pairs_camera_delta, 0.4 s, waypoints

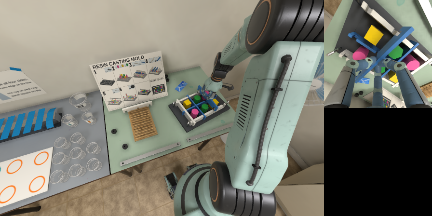R 281 -73 769, 1 53 85, -82 49 -29, 2, tips 0 -13 146, 3 6 144, -7 4 146. Base. Camera 1515, 0 -54 -84

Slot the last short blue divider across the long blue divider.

position x=+0 y=+1 z=+2 rotation rx=+0.5 ry=-1.4 rz=-2.1 grip=+11 thumb thumb_x=+1 thumb_y=+21 thumb_z=-13 index index_x=-17 index_y=-14 index_z=-14 middle middle_x=+17 middle_y=-16 middle_z=-14 | base forward=+0 left=+0 turn_left=+0.0
